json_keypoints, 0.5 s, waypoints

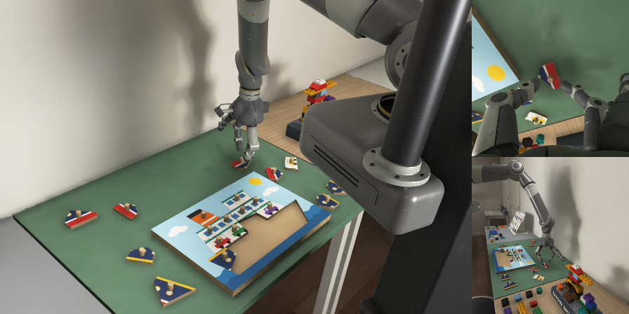R 628 -9 58, 0 0 -100, 99 -10 0, 38, tips 0 -32 176, 30 124 157, 0 29 178, -30 124 157. Base. Camera -436 630 782, 74 -43 -52, -45 -89 9
{"arm": {"points": [627.6, -8.5, 178.2, 599.0, -5.6, 58.2, 656.3, -11.6, 58.2], "thumb": [0.0, -31.5, 175.9], "index": [30.3, 124.4, 156.7], "middle": [0.0, 29.4, 177.7], "ring": [-30.3, 124.5, 157.2]}, "base": [0.0, 0.0, 0.000]}

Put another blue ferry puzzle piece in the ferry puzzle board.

{"arm": {"points": [628.9, -9.8, 156.8, 608.2, -7.8, 36.8, 649.6, -12.1, 36.8], "thumb": [0.0, -22.3, 175.9], "index": [30.3, 124.2, 157.1], "middle": [0.0, 21.9, 177.7], "ring": [-30.3, 124.5, 157.5]}, "base": [-0.1, 0.0, 0.000]}
